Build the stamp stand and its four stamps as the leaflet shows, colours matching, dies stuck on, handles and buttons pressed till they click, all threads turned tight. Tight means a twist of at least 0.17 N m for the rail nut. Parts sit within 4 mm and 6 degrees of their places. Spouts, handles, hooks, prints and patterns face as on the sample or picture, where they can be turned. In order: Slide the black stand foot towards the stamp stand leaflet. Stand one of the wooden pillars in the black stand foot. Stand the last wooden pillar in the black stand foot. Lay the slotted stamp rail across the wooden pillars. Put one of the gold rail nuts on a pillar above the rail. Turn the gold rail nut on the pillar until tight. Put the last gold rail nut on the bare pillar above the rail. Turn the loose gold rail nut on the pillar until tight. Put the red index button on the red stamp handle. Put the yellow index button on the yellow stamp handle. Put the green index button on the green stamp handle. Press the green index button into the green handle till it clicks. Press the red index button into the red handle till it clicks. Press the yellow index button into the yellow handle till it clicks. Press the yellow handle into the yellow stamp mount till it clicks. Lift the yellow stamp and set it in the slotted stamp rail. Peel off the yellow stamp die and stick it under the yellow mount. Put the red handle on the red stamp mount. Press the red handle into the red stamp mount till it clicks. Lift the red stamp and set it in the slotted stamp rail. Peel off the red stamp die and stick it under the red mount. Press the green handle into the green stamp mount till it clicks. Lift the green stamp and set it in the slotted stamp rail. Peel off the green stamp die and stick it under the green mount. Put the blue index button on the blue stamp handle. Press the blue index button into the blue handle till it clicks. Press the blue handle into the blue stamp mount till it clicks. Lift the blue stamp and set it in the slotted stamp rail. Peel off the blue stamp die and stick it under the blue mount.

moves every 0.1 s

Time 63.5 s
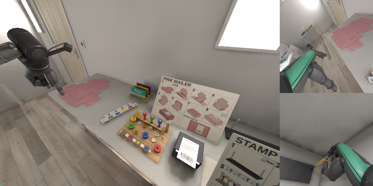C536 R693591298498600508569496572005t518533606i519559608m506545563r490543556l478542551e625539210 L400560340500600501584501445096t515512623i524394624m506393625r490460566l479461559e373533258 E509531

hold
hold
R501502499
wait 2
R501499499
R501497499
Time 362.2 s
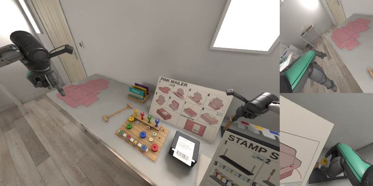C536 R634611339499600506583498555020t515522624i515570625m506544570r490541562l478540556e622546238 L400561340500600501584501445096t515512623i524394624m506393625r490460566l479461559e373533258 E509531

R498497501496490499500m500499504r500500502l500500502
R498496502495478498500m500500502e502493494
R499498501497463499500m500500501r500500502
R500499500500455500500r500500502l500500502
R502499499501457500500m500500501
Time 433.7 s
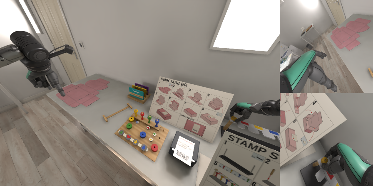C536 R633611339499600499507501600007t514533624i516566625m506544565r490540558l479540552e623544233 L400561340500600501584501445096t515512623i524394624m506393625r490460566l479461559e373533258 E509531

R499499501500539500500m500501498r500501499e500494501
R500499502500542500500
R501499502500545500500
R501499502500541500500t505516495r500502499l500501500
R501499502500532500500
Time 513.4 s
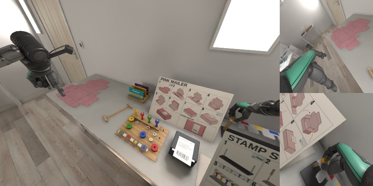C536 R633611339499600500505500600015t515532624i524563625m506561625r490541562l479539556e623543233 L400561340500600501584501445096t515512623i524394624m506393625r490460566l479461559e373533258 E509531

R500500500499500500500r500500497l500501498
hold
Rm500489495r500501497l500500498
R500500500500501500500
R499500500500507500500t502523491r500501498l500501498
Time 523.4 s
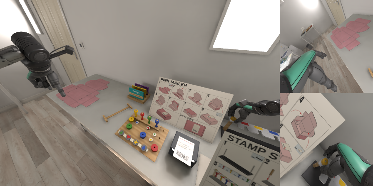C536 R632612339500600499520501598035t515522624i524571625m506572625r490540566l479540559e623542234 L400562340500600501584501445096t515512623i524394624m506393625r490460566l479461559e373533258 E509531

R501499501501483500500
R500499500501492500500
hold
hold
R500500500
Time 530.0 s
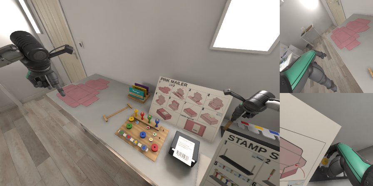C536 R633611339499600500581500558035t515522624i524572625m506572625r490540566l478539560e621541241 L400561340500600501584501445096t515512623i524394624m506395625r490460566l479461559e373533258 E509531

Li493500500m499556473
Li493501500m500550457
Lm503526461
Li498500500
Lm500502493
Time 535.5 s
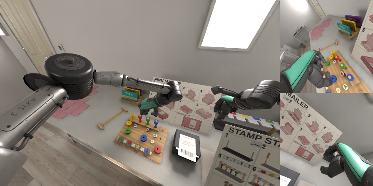C536 R592589327500600500545500589035t515522624i524572625m506572625r490540566l478539560e624536230 L507603339499600500589500455019t517477607i517429607m506456575r490460566l478461560e453528306 E509531

L503523500
L502526500500500499500
L501524500
L500517500
L500510500
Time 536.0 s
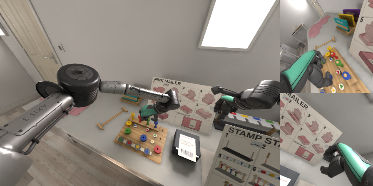C536 R592589327500600500545500589035t515522624i524572625m506572625r490540566l478539560e624536230 L508614339500600500589500455019t517477607i517429607m506456575r490460566l478461560e455534306 E509531

hold
hold
hold
L500500500
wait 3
L500505499
L500511500
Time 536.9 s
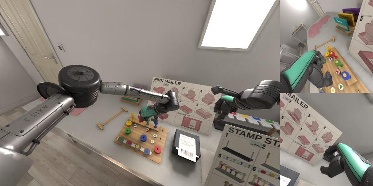C536 R592589327500600500545500589035t515522624i524572625m506572625r490540566l478539560e624536230 L508615339500600500589500455019t517477607i517429607m506456575r490460566l478461560e455535306 E509531

L499522500e506509499
L499530500
L500535500500500501500
L500537500
L499535501
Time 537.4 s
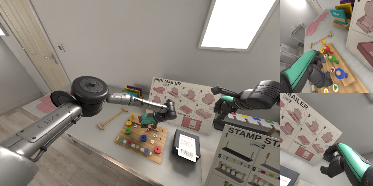C536 R592590327500600500545500589035t515522624i524572625m506572625r490540566l478539560e624536230 L508631339499600499589501455019t517477607i517429607m506456575r490460566l478461560e459544305 E509531

L499531500e503525496
L499523500e502521497
L499516500
L500509500
L500507500
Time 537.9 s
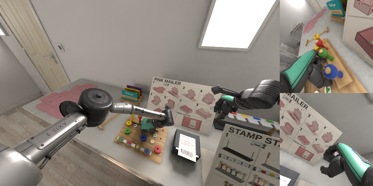C536 R591589327500600500545500589035t515522624i524572625m506572625r490540566l478539560e624536230 L507642339499600500589501455019t517477607i517429607m506456575r490460566l478461560e461553303 E509531

hold
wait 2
L500502500
L500503500
Li500500501
hold
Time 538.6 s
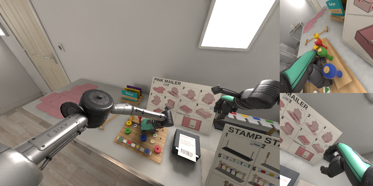C536 R592589327500600500545500589035t515522624i524572625m506572625r490540566l478539560e624536230 L507643339499600500589501455019t517477606i517429607m506456575r490460566l478461560e461554303 E509531

hold
L500501500
L500499500
L500498500t501500500
Li500500501
hold
Lt499500500
Lt500497500i501503499
Lt500495500i501506499
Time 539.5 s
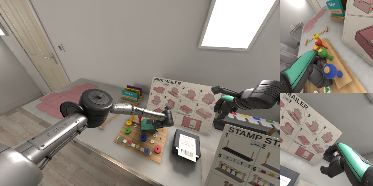C536 R591589327500600500545500589035t515522624i524572625m506572625r490540566l478539560e624536230 L507643339499600500589500455018t517476606i517430608m506456575r490460566l478461560e461553303 E509531

hold
Li500505500
Lt500498500i500505500
Lt500498500i500505500
Li500502500
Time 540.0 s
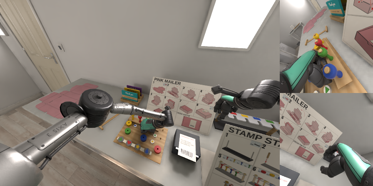C536 R592589327500600500545500589035t515522624i524572625m506572625r490540566l478539560e624536230 L507643339499600500589500455010t517472607i518438608m506457575r490460566l478461560e461553303 E509531

Lt500500499i500501499m500500499l500500499
Lt501497498i501503498m500500497r500500497l501500497
Lt501496498i501505498
Lt500495498i501506498m500500497r500500497l501499497
Lm500500497r500500497l501500498
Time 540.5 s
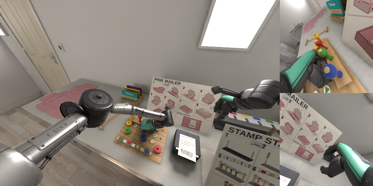C536 R592589327500600500545500589035t515522624i524572625m506572625r490540566l478539560e624536230 L507643339499600500589500455008t518470606i518438608m506456571r490460563l479460557e461553303 E509531

Li501507497m500500497r500500497l500500498
Lm500500497r500500497l500500498
Lm500500497r500500497l500500498
L500499499
L500494499m500500497r500499498l500499498
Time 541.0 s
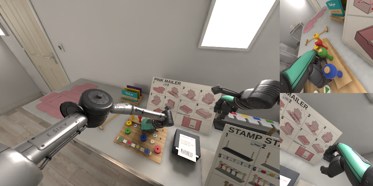C536 R592589327500600500545500589035t515522624i524572625m506572625r490540566l478539560e624536230 L507642339499600500589500455008t518470606i518438608m506456567r490460559l479460553e461553303 E509531

L500486500500501500500
L500474501
L499465500500502500500m500499498r500499499l500499499
L499462501500504500500e488475505
L498466502500507501500e490475504
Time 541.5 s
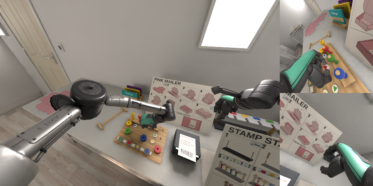C536 R592589327500600500545500589035t515522624i524572625m506572625r490540566l478539560e624536230 L507629339500600500588500452008t518470606i518438608m506455563r490459557l478459552e456545306 E509531

L498474503500511501500r499499499
L498483503500514500500
L497489504500516500500
L497494505500517500500
L497497505500518500500
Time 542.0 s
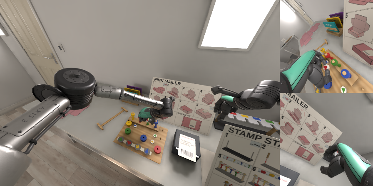C536 R592589327500600500545500589035t515522624i524572625m506572625r490540566l478539560e624536230 L506620341499600500573501431008t518470606i518438608m506455563r490458556l478458551e449537307 E509531

L497497505500519500500
L497497505501519500500e485488500
L496497505501518500500
L496497505501518500500
L496497505500519500500
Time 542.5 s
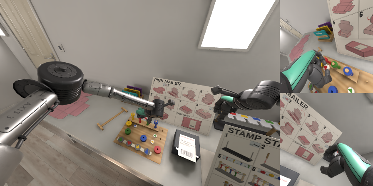C536 R592590327500600500545500589035t515522624i524572625m506572625r490540566l478539560e624536230 L504620344499600501546501411008t518470606i518438608m506455563r490458556l478458551e441533307 E509531

L496497505500519500500
L497497505500519500500
L497497505501518500500e485492498
L497497505501518500500e484490497
L497497505500519500500
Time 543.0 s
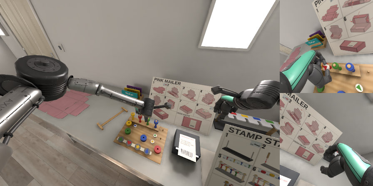C536 R592589327500600500545500589035t515522624i524572625m506572625r490540566l478539560e624536230 L503618346500600502513502401008t518470606i518438608m506455563r490458556l478458551e432528306 E509531

L496496505500519500500
L496498505501518500500
L497497505501518500500
L497497505500519500500
L496497505500519500500
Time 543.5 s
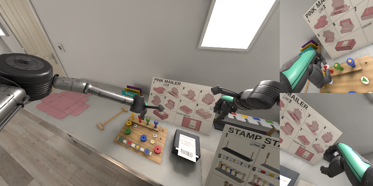C536 R592589327500600500545500589035t515522624i524572625m506572625r490540566l478539560e624536230 L501617349500600502479502402008t518470606i518438608m506455563r490458556l478458551e424527304 E509531

L496497505500519500500
L496496505501518500500e484501495
L496496505501518500500e484503495
L497498505500519500500e487505496
L497497505500519500500e488505496
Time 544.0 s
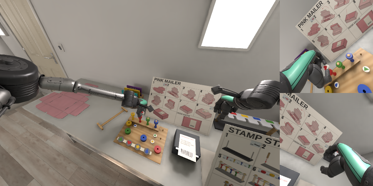C536 R592589327500600500545500589035t515522624i524572625m506572625r490540566l478539560e624536230 L500615351501600503447503415008t518470606i518438608m506455563r490458556l478458551e416527302 E509531

L496497505500519500500
L496497505500518500500e493500497
L497497505500518500500e495501498
L497497504500516500500e495502498
L497498504501514500500e497502499
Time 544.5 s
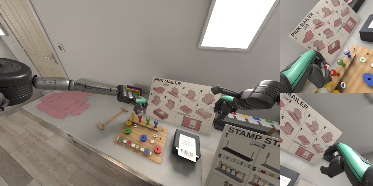C536 R592589327500600500545500589035t515522624i524572625m506572625r490540566l478539560e624536230 L498614354502600502423503436008t518470606i518438608m506455563r490458556l478458551e412528300 E509531

L498498502501510500500
L499499501500506500500t499497498r500499499
L500500500500503500500
L500500500
hold
